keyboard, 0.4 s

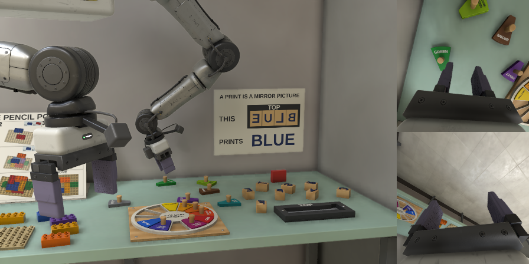R -169 180 587, 6 100 2, -50 5 -87, 94. L -109 336 1417, 35 92 15, 40 0 -92, 40. Base. Camera 413, 0 15 99, 100 1 0

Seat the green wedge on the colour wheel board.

L> a13 f12 w44 q6
